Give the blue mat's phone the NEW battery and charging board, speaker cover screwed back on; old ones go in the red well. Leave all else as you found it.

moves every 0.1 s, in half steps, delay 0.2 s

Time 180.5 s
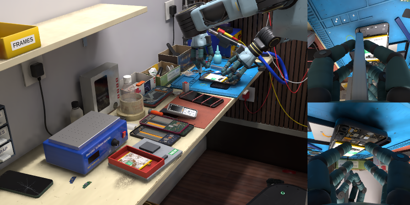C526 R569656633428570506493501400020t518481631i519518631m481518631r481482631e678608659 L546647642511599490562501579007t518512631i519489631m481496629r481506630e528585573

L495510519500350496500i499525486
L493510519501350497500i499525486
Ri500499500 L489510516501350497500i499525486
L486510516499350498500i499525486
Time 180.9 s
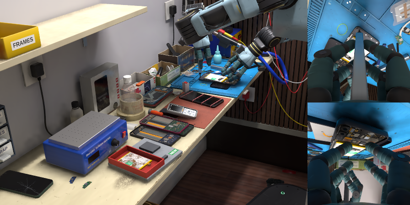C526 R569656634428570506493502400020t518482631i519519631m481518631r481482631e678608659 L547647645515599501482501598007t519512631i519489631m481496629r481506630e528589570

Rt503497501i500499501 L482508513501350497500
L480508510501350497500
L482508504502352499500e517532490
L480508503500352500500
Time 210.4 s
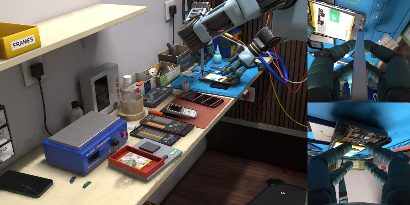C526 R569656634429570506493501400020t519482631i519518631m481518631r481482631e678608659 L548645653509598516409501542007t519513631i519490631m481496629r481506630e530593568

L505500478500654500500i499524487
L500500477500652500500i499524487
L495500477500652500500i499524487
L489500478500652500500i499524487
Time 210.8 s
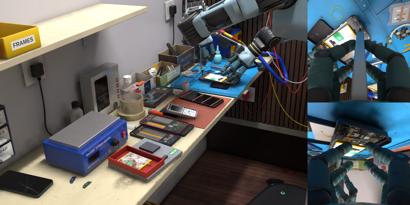C526 R569656634429570506493501400020t519482631i519518631m481518631r481482631e678608659 L550645649518598503474502597007t519513631i519490631m481496629r481506630e530589572

L486500481500654500500i499524487
L482500483500654500500i499524487
L480500486498654501500i499524487
L477500493498654501500i499524487
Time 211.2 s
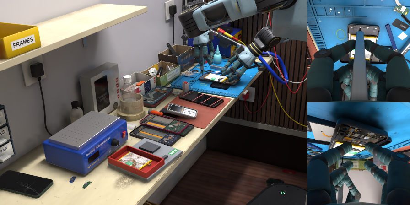C526 R569656634429570506493501400020t519482631i519518631m481518631r481482631e678608659 L549645645514598489558501582007t519513631i519490631m481496629r481506630e531584577

L476498498498654501500i499525487e503484512
L476500503499652498500i499525486
L479500508499652498500
Ri500500501 L481502511500652500500
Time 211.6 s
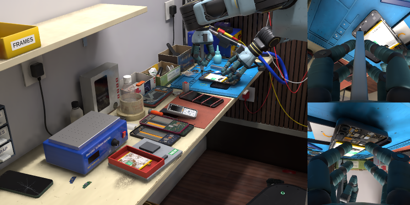C526 R569656634428570506493501400020t519482631i519518631m481518631r481482631e678608659 L544645644499598482600502507007t519513631i519490631m481496629r481506630e532580580

L482500516500654500500
L485500518500652500500
L490500522498652501500
L495502519498626501500
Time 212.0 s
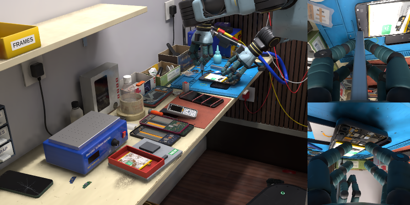C526 R569656634428570506493501400020t519482631i519518631m481518631r481482631e678608659 L541645646486598489569502428007t519513631i519490631m481496629r481506630e530578579

L498506513500580500500
L500510504500536500500
L500514500
L499514498
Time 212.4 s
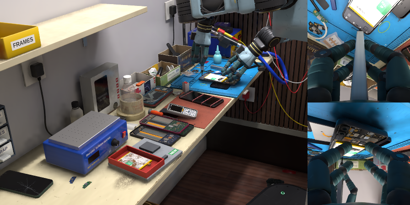C526 R569656634428570506493501400020t519482631i519518631m481518631r481482631e678608660 L540645650481598501502502400007t519513631i519490631m481496629r481506630e527575578

L499510498500500500500
Ri500501500
hold
hold
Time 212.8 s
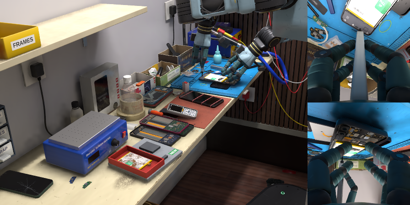C526 R569656634428570506493501400020t519482631i519518631m481518631r481482631e678608660 L540647650481598502497502400007t519513631i519490631m481496629r481506630e527575578

L498506497500476500500
L498508492500448500500
L499508487500410500500
L501508483500382500500
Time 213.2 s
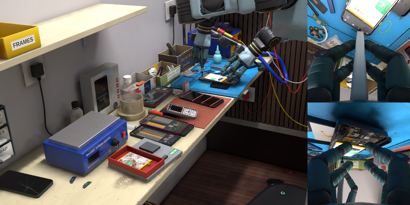C526 R569656634428570506493501400020t519482631i519518631m481518631r481482631e678608659 L540647649481598502503502400007t519513631i519490631m481496629r481506630e527575577

L507508481498362501500
L513508483498354501500e524526513
L515508486498352501500e523526512
L519508489498350501500e519528505
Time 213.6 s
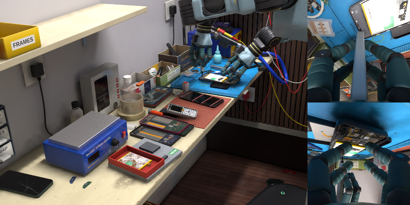C526 R569656634428570506493502400020t519482631i519518631m481518631r481482631e678608659 L541647646485598490563502422007t519513631i519490631m481496629r481506630e530577579

L519506493497350499500
L521508496497350499500
Rt503497501 L520508502498350501500
L520506506498350501500
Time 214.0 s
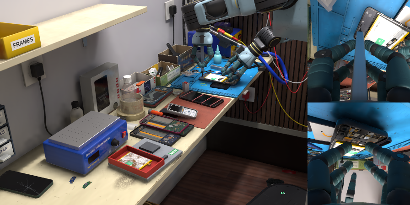C526 R569656634428570506493502400020t519482631i519518631m481518631r481482631e678608659 L544647644498598482600501495007t519513631i519490631m481496629r481506630e533581581

L518506510500350500500
Ri500501500 L514506515499350498500
L510506517499350498500
Rt503497502 L507506519499350498500e494532471
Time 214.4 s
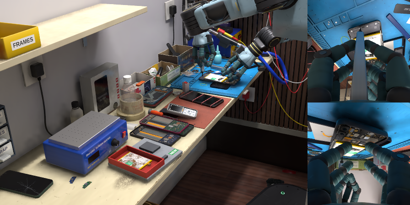C526 R569656634428570506493501400020t519482631i519518631m481518631r481482631e678608659 L548647645512598486570501572007t519513631i519490631m481496629r481506630e533584579

L504506521499352498500
L499506522499350498500
L496506521501350497500
Rt503496502 L491506520501350497500
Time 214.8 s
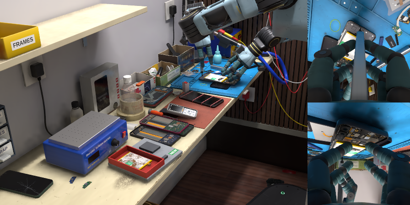C526 R569656634428570506493502400020t519482631i519518631m481518631r481482631e678608659 L550647649518598500493501600007t519513631i519490631m481496629r481506630e531589574

L487506517501350497500
L482506513501350497500
L478506511501350497500e512530486
Ri500500501 L478506506501352497500e518532491
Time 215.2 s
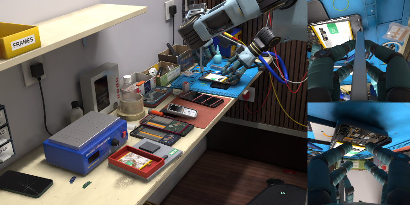C526 R569656634428570506493502400020t519482631i519518631m481518631r481482631e678608659 L549647652512598514420501560007t519513631i519490631m481496629r481506630e530593570

L479506504502352499500
L480508498500354500500
L482508497500374500500
Rt503496501 L485506495502400499500
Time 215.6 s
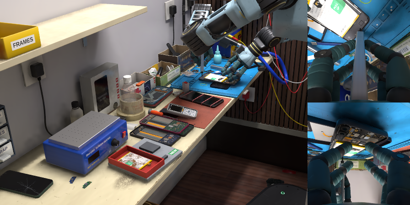C526 R569656634428570506493502400020t519482631i519518631m481518631r481482631e678608659 L545647654498598519402501481007t519513631i519490631m481496629r481506630e533597568

L490500495502436499500
L493494497500470500500
L498492501500512500500
L506490506500548500500
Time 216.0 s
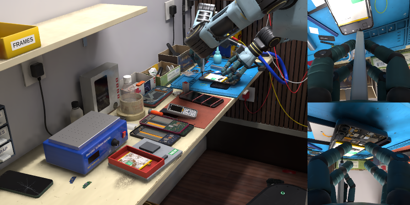C526 R569656634428570506493501400020t519482631i519518631m481518631r481482631e678608659 L542647653489598515425502434007t519513631i519490631m481496629r481506630e536600569

L511494507500590500500
L518496506500622500500
Ri500501500 L520500502500642500500
L522498498500650500500
